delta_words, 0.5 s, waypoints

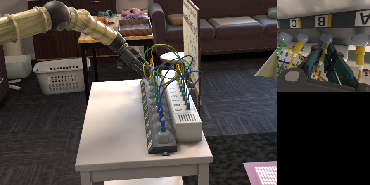R 7 631 2068, 68 65 -34, 44 0 90, 13. Base. Camera 1515, -2 33 94, 100 6 0

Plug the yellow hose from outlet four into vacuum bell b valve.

R down 20 tipaway 0 close 6 B500500500
